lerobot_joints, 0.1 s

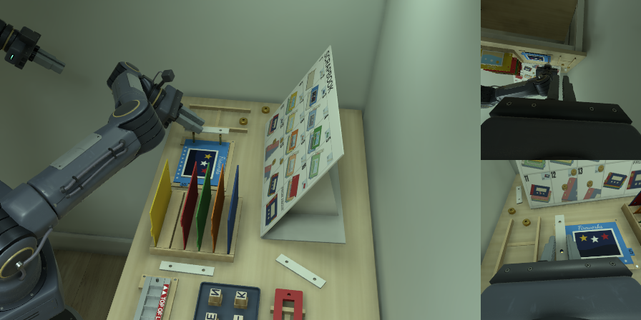R joints -12 85 48 60 59 -99 114, 643 2 66, 57 -59 -57, -71 -70 0, 21. L joints 75 1 39 122 55 48 61, 415 292 190, 63 -53 -57, 64 77 -1, 7. Torso joints 465. Base. Camera -22 -952 966, 49 57 -66, 77 -64 2
{"right_j1.pos": -12.4, "right_j2.pos": 84.6, "right_j3.pos": 47.9, "right_j4.pos": 60.3, "right_j5.pos": 59.0, "right_j6.pos": -98.5, "right_j7.pos": 114.2, "right_grip.pos": 19, "left_j1.pos": 75.3, "left_j2.pos": 1.1, "left_j3.pos": 38.8, "left_j4.pos": 122.3, "left_j5.pos": 54.7, "left_j6.pos": 48.0, "left_j7.pos": 60.8, "left_grip.pos": 6, "t1.pos": 465.4, "forward.pos": 0.0, "left.pos": 0.0, "turn_left.pos": 0.0}

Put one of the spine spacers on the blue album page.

{"right_j1.pos": -12.6, "right_j2.pos": 85.4, "right_j3.pos": 47.6, "right_j4.pos": 59.4, "right_j5.pos": 59.0, "right_j6.pos": -98.5, "right_j7.pos": 114.5, "right_grip.pos": 0, "left_j1.pos": 75.3, "left_j2.pos": 1.0, "left_j3.pos": 38.8, "left_j4.pos": 122.3, "left_j5.pos": 54.7, "left_j6.pos": 48.0, "left_j7.pos": 60.8, "left_grip.pos": 8, "t1.pos": 465.4, "forward.pos": -0.1, "left.pos": 0.0, "turn_left.pos": 0.0}
